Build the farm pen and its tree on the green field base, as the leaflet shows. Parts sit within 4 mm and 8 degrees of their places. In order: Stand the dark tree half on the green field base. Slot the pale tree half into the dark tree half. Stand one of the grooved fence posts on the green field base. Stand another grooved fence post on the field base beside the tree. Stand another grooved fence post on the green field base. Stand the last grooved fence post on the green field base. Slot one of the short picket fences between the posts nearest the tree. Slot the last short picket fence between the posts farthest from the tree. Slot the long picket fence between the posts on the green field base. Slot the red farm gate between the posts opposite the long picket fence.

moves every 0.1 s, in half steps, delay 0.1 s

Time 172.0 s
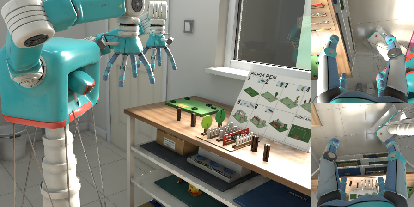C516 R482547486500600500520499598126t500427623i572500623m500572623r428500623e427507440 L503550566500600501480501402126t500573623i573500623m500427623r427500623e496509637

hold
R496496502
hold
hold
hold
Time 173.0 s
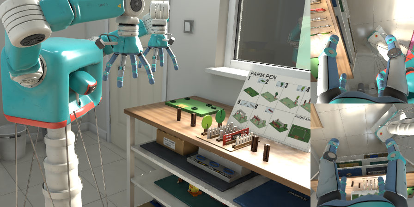C516 R482546484501600500523500597126t500427623i572500623m500572623r428500623e427507439 L506549563500600500476500403126t500573623i573500623m500427623r427500623e499509635

B546501505
B554501501
B558501498
B560501497
B558501496
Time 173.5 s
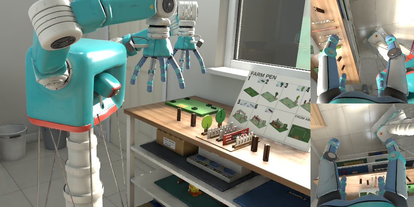C516 R507547474500600500526500596126t500427623i572500623m500572623r428500623e447507432 L533550552500600501473500404126t500573623i573500623m500427623r427500623e527509624

B552500496
B544500498
B532500503
B518500507
hold
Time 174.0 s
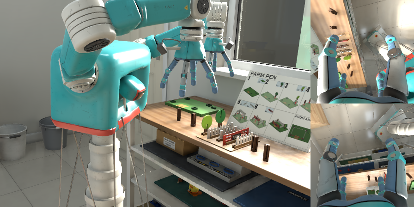C516 R526547466500600500529500596126t500427623i572500623m500572623r428500623e466507425 L555550543499600501470500405126t500573623i573500623m500427623r427500623e554509614

hold
hold
hold
hold
hold
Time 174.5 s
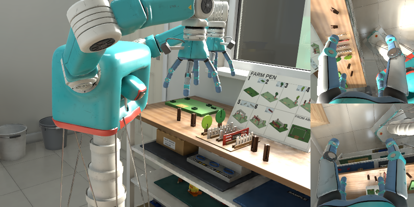C516 R528547466500600500528500596126t500427623i572500623m500572623r428500623e470507424 L556550544500600501472500404126t500573623i573500623m500427623r427500623e555509615

hold
L501504510t500492500i492500500m500508500r508500500 B500500500
L508514523500498500500t500488500i488500500m500512500r512500500
L516528545500496500500t500489500i489500500m500511500r511500500
L520540562500494500500t500491499i489500499m500511499r511500499
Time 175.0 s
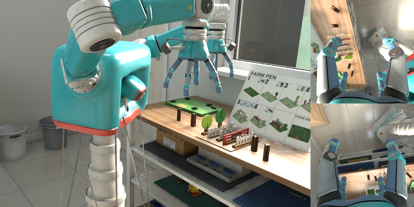C516 R528547466500600500528500596126t500427623i572500623m500572623r428500623e470507424 L558553549500600501473500404111t500562623i562500624m500438624r438500624e556511620

L523550576500494500500t500494500i489500500m500511500r511500500
L528556582500494500500t500495500i489500500m500511500r511500500
L530560588500494500500t500495500i488500500m500512500r512500500
L530558586500494500500t500494500i488500500m500512500r512500500
L530558586500492500500t500492500i488500500m500512500r512500500
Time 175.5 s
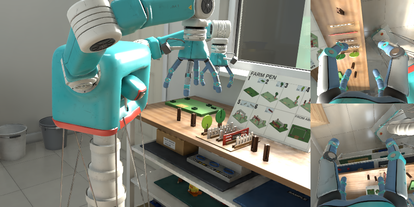C516 R528547466500600500528500596126t500427623i572500623m500572623r428500623e470507424 L565568569500600500478500402089t500554623i548500623m500452623r452500623e557518638

L530558586500492500500t500491500i488500500m500512500r512500500e479526580
L528558586500494498500t500491500i488500500m500512500r512500500e475522575
L528558584500494498500t500492500i488500500m500512500r512500500
L530558584500494500500t500488500i488500500m500512500r512500500
L530554580500494500500t500488500i494500500m500506500r506500500
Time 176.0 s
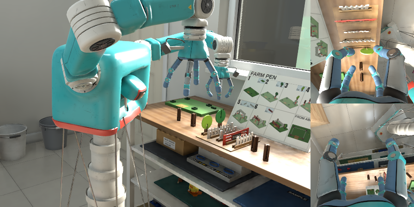C516 R528546466501600500528500596126t500427623i572500623m500572623r428500623e470506424 L573584592500600500485500401059t500542623i531500623m500469623r469500623e551526659

L525546568500494500500t500488500i494500500m500506500r506500500
L517536555500494500500t500491500i499500500m500502500r501500500
L512524537t500494498i488500496m500512496r512500496
L508514523t500497500i499500500m500501500r501500500
Lt500495499i493500498m500507498r507500498
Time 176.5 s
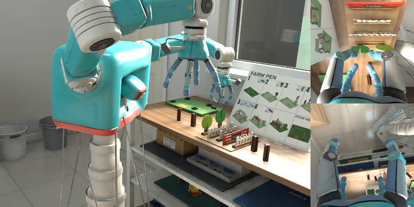C516 R528547466500600500528500596126t500427623i572500623m500572623r428500623e470507424 L578595607500600500489500401034t500526622i521500622m500479622r479500622e545531670

Lt500488496i486500494m500514494r514500494
L498496500t500499500i499500500m500500499r501500500
Lt500502501i507500502m500493502r493500502
Li511500504r489500504
hold
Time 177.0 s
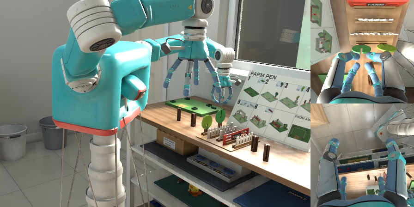C516 R528547466500600500528500596126t500427623i572500623m500572623r428500623e470507424 L578596608500600500489500401029t500523622i519500622m500481621r481500622e544531671

hold
hold
hold
L498496500
hold
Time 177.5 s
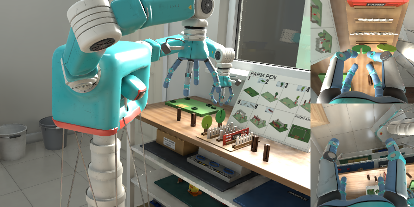C516 R528547466500600500528500596126t500427623i572500623m500572623r428500623e470507424 L578595608500600500489500401034t500524623i524500623m500476623r476500623e544531671

L498496500
L498496500
hold
hold
L500506500
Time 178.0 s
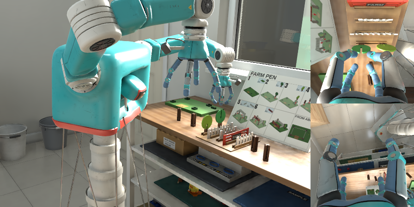C516 R528547466500600500528500596126t500427623i572500623m500572623r428500623e470507424 L578595608500600500489500401034t500524623i524500623m500476623r476500623e544531671

L500518500502500500500
L500532500
L502540500502500500500t500497500i496500500m500504500r504500500
L500542502i496500499m500504499r504500499
L500536502t500492497i488500495m500512495r512500495
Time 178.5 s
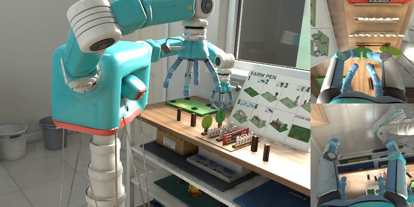C516 R528547466500600500528500596126t500427623i572500623m500572623r428500623e470507424 L579604608500600502489502401030t500522623i521500623m500479623r479500623e546535669

L498526500t500499499i497500499m500502499r503500499e504504496
L498516500t500494497i490500496m500509496r510500496e504504496
L498506498t500502502i504500503m500496503r496500503e502504498
Lt500498500i496500499m500504499r504500499
Lt500503502i506500503m500495503r494500503
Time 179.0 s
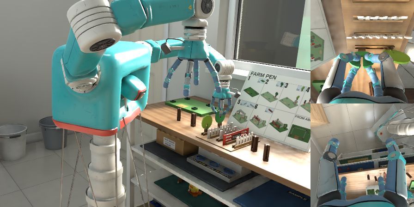C516 R528547466500600500528500596126t500427623i572500623m500572623r428500623e470507424 L579609608500600502489502401021t500518622i516500622m500484621r484500622e547536669

hold
Lt500499501i500500502m500500502r500500502
Lt500497501i497500501m500503501r503500501
Lt500496500i495500500r505500500
Lt500495500i494500500m500505500r506500500
